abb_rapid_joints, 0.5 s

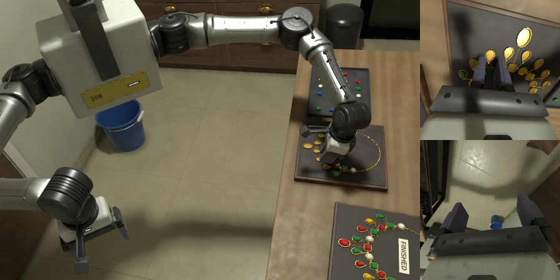R joints 95 28 -79 79 -88 104 -128, 603 -151 1054, 0 0 -100, 0 -100 0, 94. L joints 91 65 -109 76 108 -80 -120, 512 501 844, -16 -20 -97, -80 61 0, 20. Torso joints 253. Camera 1068 -1 1742, -65 18 -74, 40 91 -13
T_ROB_R: MoveAbsJ [95.2,27.6,-79.1,79.0,-87.9,103.9,-127.9], vmax, fine, tool0;
T_ROB_R: g_MoveTo 94.0;
T_ROB_L: MoveAbsJ [91.4,64.7,-109.1,75.7,108.5,-80.2,-120.3], vmax, fine, tool0;
T_ROB_L: g_MoveTo 19.7;
Set_torso [252.6];

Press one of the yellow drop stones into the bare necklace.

T_ROB_R: MoveAbsJ [95.1,27.6,-79.1,79.1,-87.9,103.9,-127.8], vmax, fine, tool0;
T_ROB_L: MoveAbsJ [94.3,68.4,-109.8,78.3,109.1,-80.2,-112.2], vmax, fine, tool0;
